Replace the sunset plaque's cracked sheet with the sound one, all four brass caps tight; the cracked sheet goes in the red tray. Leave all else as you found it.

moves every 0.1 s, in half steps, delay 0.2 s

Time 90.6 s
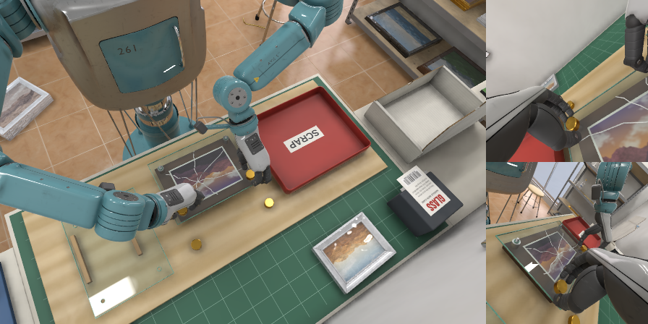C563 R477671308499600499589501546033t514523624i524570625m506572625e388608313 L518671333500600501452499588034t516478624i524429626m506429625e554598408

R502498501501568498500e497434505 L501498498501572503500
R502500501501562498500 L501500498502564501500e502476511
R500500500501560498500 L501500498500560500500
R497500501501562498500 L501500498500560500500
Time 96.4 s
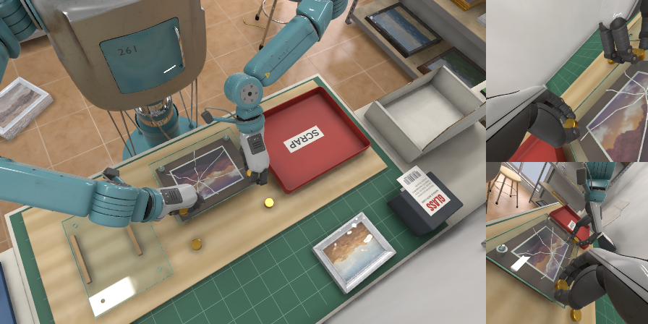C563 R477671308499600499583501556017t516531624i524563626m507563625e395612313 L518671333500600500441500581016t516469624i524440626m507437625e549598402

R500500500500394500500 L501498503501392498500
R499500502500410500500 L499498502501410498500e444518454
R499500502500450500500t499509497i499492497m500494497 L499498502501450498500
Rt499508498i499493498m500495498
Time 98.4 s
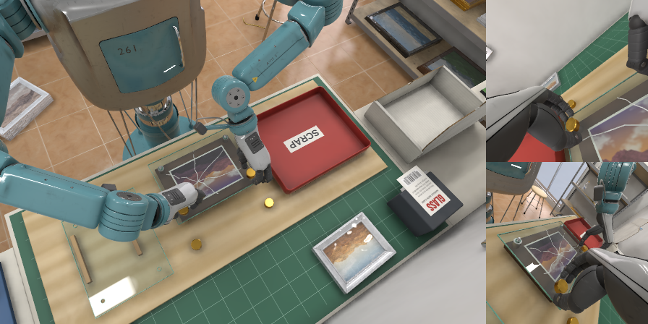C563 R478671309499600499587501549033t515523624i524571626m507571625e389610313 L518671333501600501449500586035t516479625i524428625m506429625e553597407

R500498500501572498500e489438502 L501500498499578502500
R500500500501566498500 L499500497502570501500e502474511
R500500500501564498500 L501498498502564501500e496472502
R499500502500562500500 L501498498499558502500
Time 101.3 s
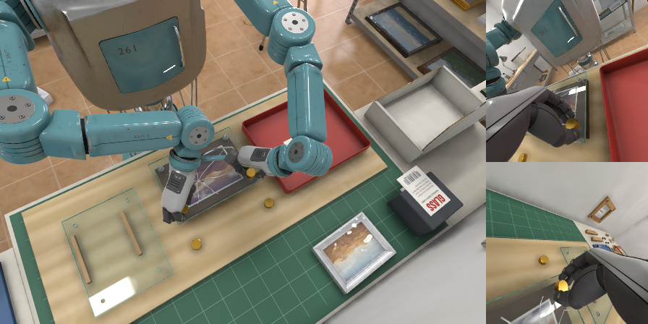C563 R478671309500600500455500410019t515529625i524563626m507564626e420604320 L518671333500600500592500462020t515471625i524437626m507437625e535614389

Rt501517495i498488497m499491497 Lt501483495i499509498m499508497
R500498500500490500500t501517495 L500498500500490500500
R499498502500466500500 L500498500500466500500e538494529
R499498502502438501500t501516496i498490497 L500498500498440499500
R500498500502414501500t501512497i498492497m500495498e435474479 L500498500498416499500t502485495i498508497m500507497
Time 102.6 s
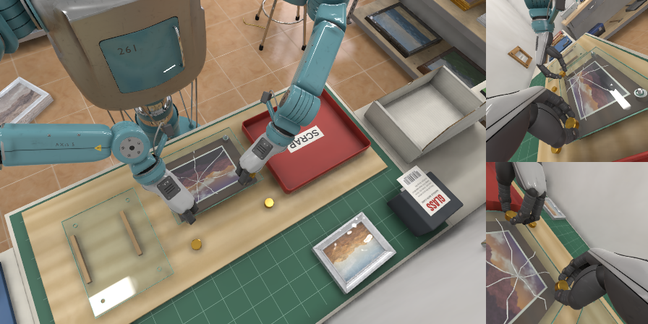C563 R477671309499600500581501441016t516531624i524561626m506563625e389597313 L518671333501600500559499580017t515469624i524437625m506438625e558601415

R501496498500440500500 L500498500500440500500
R501496498500440500500e496504500 L500498500500438500500
R501498498500440500500e487550494 L501500498500436500500
R501498498500434500500e490578493 L501498498499428502500
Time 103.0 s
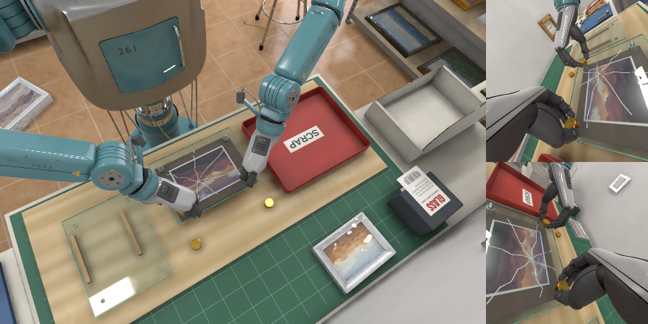C563 R477671309499600500599501483016t515530624i524561626m506562625e387595314 L518671333501600501520499598017t515469624i524437625m506438625e557593414

R498496499500428500500 L500498500497422501500
R497498501500420500500 L500498500498412499500
R497500501500410500500 L500500500500402500500e456508438
R497500501501402498500 L498500499500396500500
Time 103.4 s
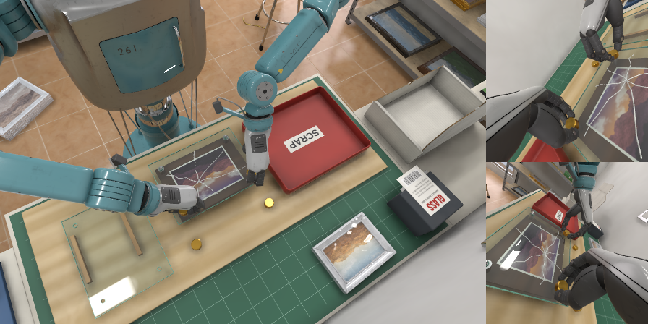C563 R477670309499600500595501531016t516530624i524561626m506562625e389608313 L518671333500600500468500595017t515469624i524437625m506438625e553596408

R497500501501398498500 L500500500501394498500
R498500499500396500500 L500498500501394498500e434520433
R500500500499396502500 L500500500501394498500t503485495i498509497
R500498500500420500500 L500498500498420499500
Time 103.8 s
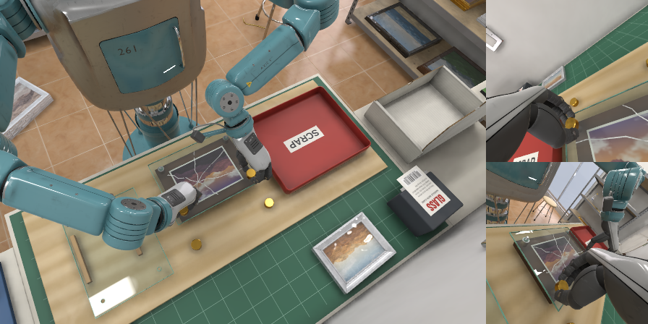C563 R477671309500600501553499585016t515530624i524561626m506562625e407614316 L518671333500600500412500547017t515469624i524437625m506438625e542600394

R499498502500462500500 L499498502498462499500
R497498501497490501500
hold
hold
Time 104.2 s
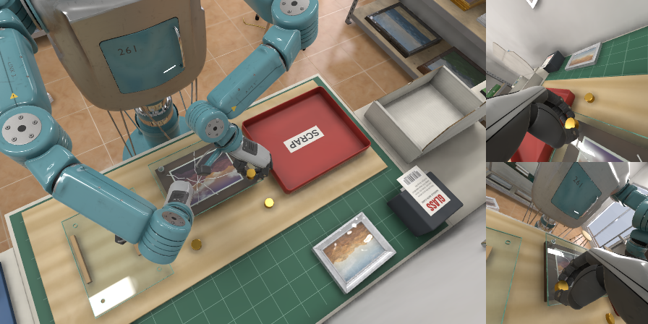C563 R477671309500600501510499599016t516530625i524560625m506562625e420615320 L518671333500600500400500503017t515469624i524437625m506438625e535603389

hold
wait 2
R498498499 L501498503
hold
hold
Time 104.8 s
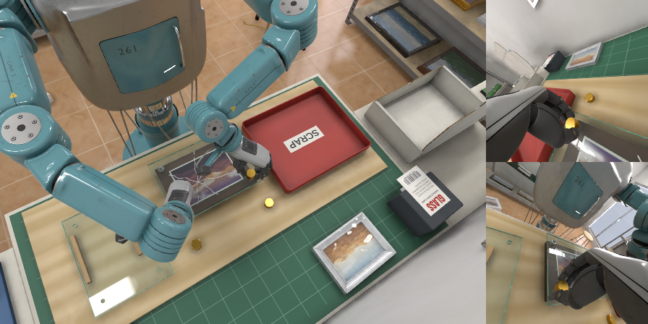C563 R477671309500600500510500599016t516530625i524560626m506562625e420614320 L518671333500600500400500504017t515469624i524437625m506438625e536603389

Rt500517494i498491497m500494497 Lt502486496m500506498
R499498497500502500500t500508498i499496499m500497499 L500498500t501493498i499504499m500503499
R500498496500510500500t501500500i501500500m500499500 L503498499500508500500t499500500i500499500m500499500
R501498498500532500500t501498500i500500499m499500500e467494485 L503498499500532500500t500501500e517484514
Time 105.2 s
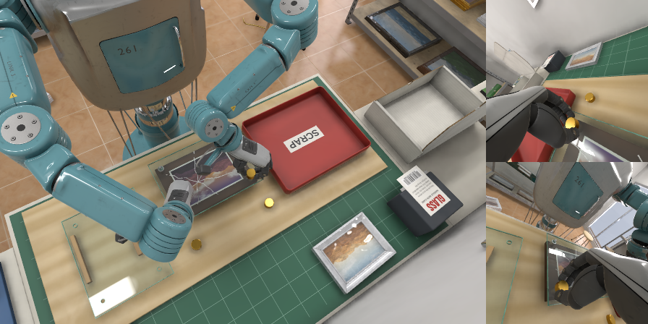C563 R477671309500600500510500599016t515530624i524561626m506563625e420614320 L518671333500600500400500504017t516469624i524437625m506438625e536603389

R500498500499556502500t500498500i500500499m500500499 L502496501500558500500t500501500i500498500m500498500
R498498499499580502500t500497500i499501499m500501499 L500498500502582501500t500501500i500498500m500498500
R500498500500594500500t500496500i499502500m500503499e390494472 L500500500502596501500t500502500i500497500m500496500e557478556
R503498499501600498500t500493500i500510500m500508500 L500500500500604500500t499506500i500494500m500493500
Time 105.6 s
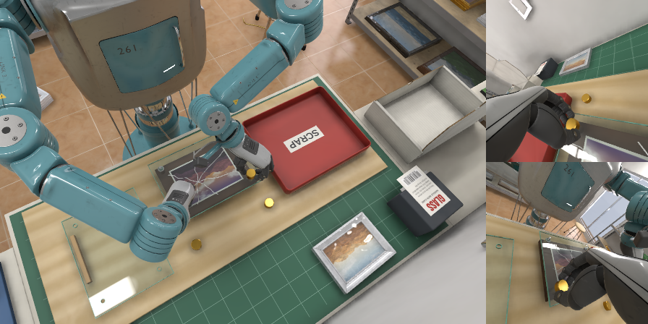C563 R477670308499600499538501593021t515528624i525563625m506565625e408614316 L518671333500600500405500532021t516472624i524435625m506436625e542599394

R502500501501600498500t500495500i499510500 L500498500500606500500t499507500e556486567
R502498501499596497500m500504501 L502498501500604500500t499504500
R499498502499592497500i499501500e451442499 L500498500499600502500e539488558
R499500502501580498500i500498500m500499500 L500500500501588503500
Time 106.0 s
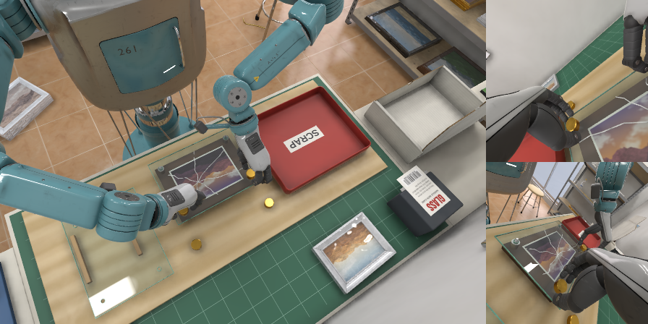C563 R477670308499600500589501546035t515522625i524573625m506572625e389609313 L518671333501600501452500588033t515478624i524430625m506430625e553596408

R500500500501570498500 L501500498501574503500
R500500500501564498500e507446504 L501502498502566501500e501476510
R499498502501562498500 L501498498500562500500
R499498502502560501500 L499496497498558499500e503510502
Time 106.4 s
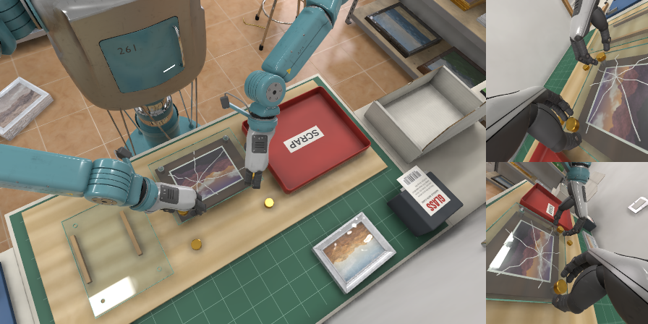C563 R477670308499600499600501491035t515522624i524572625m506572626e386597313 L518671333500600501511499599034t515478624i524429625m506429625e556593414

R500500500500560500500 L499500497500558500500e516552513
R503500499500568500500 L500502500500564500500e515584507
R503500499500578500500 L502500501500572500500e506592499
R500500500500588500500 L501500503500582500500
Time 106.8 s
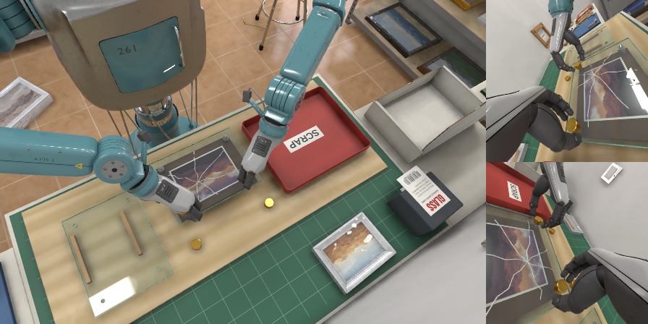C563 R477670308499600500587501450035t515522624i524572625m506572626e389596313 L518670333501600501551499586034t515478624i524429625m506429625e558601415

R500500500498598499500e571510505 L499502502501590503500
R502500501498602499500 L498500499499596502500
R502502501500606500500e593510518 L500500500500600500500
R502502501500606500500 L502502501501602498500
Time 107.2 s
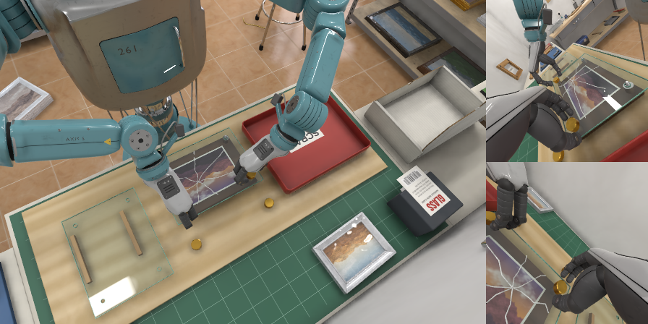C563 R477670308500600500538500408035t515522624i524572625m506572626e402598314 L519670333500600500590500543034t515478624i524429625m506429625e553613407

R500500500499606502500 L501502498501604498500
R499502502499584502500 L501500498500582500500
R499502502499542502500e533508515 L500500500499542497500
L502500501499512497500
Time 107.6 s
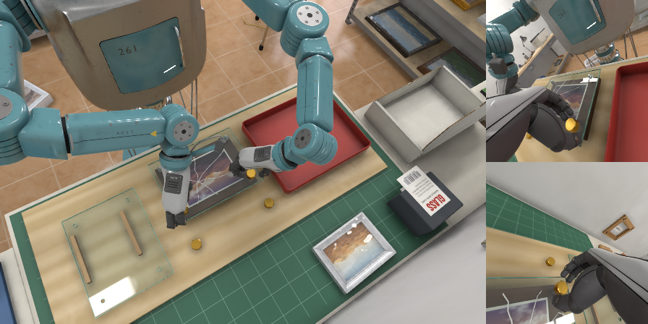C563 R477670308500600500465500406035t515522624i524572625m506572626e419603319 L518671333499600500596501472034t515478624i524429625m506429625e536615390

R500498500500500500500
hold
hold
hold
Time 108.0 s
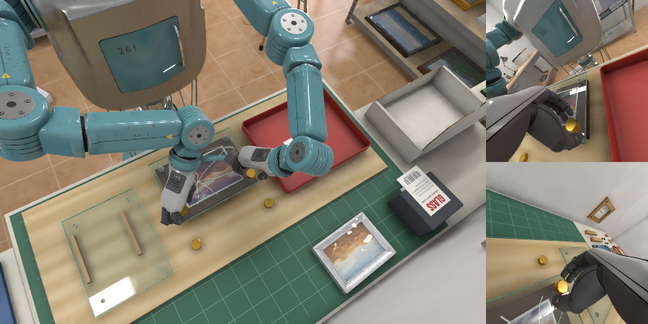C563 R477670309500600500455500410035t515522624i524572625m506572626e420603320 L518671333499600500593501462034t515478624i524429625m506429625e535615389

R502500501
L501502498
hold
hold
